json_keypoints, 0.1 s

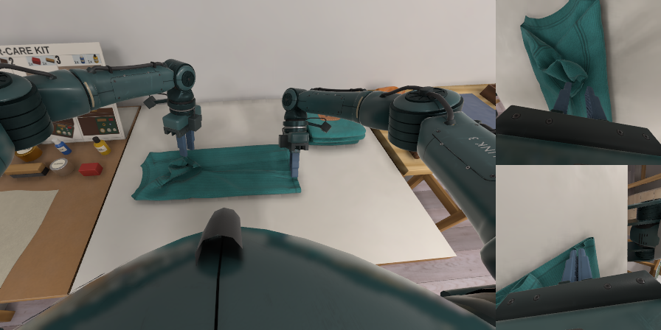R 452 -180 806, -65 5 -76, -76 4 65, 3. L 536 132 853, -21 11 -97, 87 -43 -24, 27. Base. Head -6 52. Camera 104 -7 1301, 62 -6 -78, -10 -100 0
{"right": {"points": [529.4, -185.2, 897.5, 460.4, -180.1, 798.9, 443.1, -179.3, 813.6]}, "left": {"points": [561.8, 118.5, 969.2, 556.9, 121.5, 847.0, 515.8, 141.6, 858.3]}, "base": [0.0, 0.0, 0.000], "head": [-0.098, 0.901]}

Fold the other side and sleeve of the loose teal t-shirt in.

{"right": {"points": [529.4, -185.2, 897.5, 461.0, -180.2, 798.3, 442.3, -179.2, 814.3]}, "left": {"points": [551.0, 129.8, 979.4, 553.0, 130.4, 856.8, 506.3, 148.7, 866.7]}}
